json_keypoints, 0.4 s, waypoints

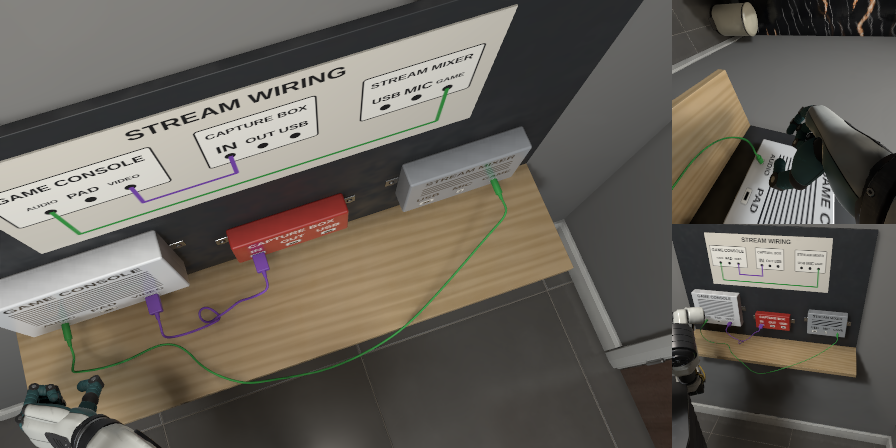R 608 -206 1030, 67 -39 -63, 51 86 0, 27, tips 16 18 107, 16 76 108, 6 44 74, -10 40 66, -21 39 60. Base. Camera 272 -418 2037, 19 -22 -96, -76 -65 0
{"arm": {"points": [527.9, -158.5, 1105.9, 596.5, -225.8, 1030.3, 620.2, -185.6, 1030.5], "thumb": [16.5, 18.2, 106.5], "index": [16.3, 75.7, 107.7], "middle": [5.8, 43.9, 73.7], "ring": [-9.7, 40.3, 65.6], "little": [-21.5, 39.1, 59.7]}, "base": [0.0, 0.0, 0.000]}

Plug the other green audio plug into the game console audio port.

{"arm": {"points": [514.1, -151.4, 1113.5, 582.3, -218.7, 1037.7, 606.0, -178.7, 1037.7], "thumb": [16.4, 18.0, 106.5], "index": [16.4, 75.4, 107.7], "middle": [5.8, 43.7, 73.0], "ring": [-9.8, 40.2, 65.3], "little": [-20.8, 39.1, 59.1]}, "base": [0.0, 0.1, 0.000]}
